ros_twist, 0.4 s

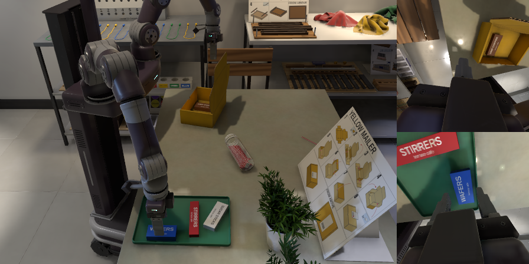R 404 -503 809, 0 1 -100, 27 -96 -1, 59. L 291 463 941, 8 -24 -97, 1 -97 25, 0. Base. Camera 757 -1139 1628, -27 78 -57, 95 31 -3

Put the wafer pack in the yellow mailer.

right_twist: {linear: {x: -0.002, y: 0.000, z: -0.081}, angular: {x: 0.00, y: 0.01, z: 0.02}}
right_gripper: {position: 0.059}
left_twist: {linear: {x: 0.000, y: -0.001, z: 0.000}, angular: {x: 0.00, y: 0.00, z: 0.00}}
left_gripper: {position: 0.000}
cmd_vel: {linear: {x: 0.000, y: 0.000}, angular: {z: 0.000}}
